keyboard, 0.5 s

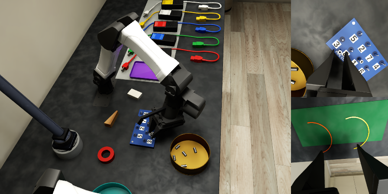R -11 668 96, 1 100 1, 10 -1 99, 75. L -41 743 470, -28 95 -13, -43 0 91, 24. Camera 788, -7 75 65, 100 9 0

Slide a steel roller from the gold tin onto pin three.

L> a6 r2 s2 i8 l16
